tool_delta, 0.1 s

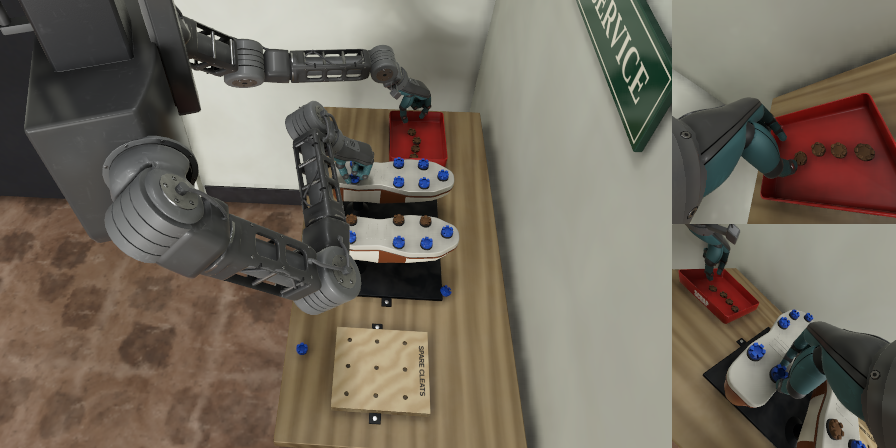R 37 942 880, 0 100 -1, 99 0 17, 8, tips 10 31 124, 16 62 125, 7 45 63, -10 43 56. L 214 1036 1201, 0 100 0, -93 0 -36, 21, tips 15 -21 124, 16 -72 126, 7 -43 74, -10 -40 66. Base. Camera 1107, -1 79 62, 100 1 0

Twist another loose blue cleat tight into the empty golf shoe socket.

R502499500500500500492t508512496i500490496m500499501r500500500 L500500496500500501501t500500500i499500500m500500500r500500500 B500500500
